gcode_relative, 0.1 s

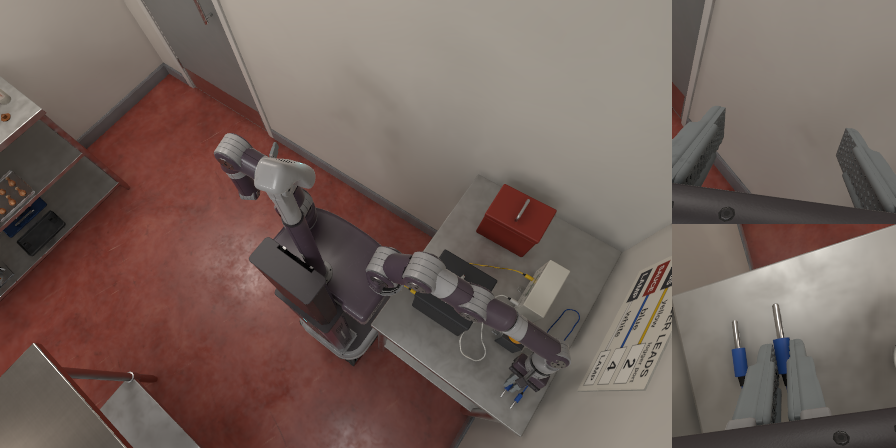R 26 -690 53, -48 7 -87, 12 99 1, 12. L 203 488 179, 83 50 -25, 56 -78 28, 94. Base. Camera -250 -379 1451, 26 31 -91, 60 -79 -10

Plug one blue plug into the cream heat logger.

T1 G91 G1 X0.0 Y0.0 Z0.0 A0.0 B0.0 C0.0 S0.0
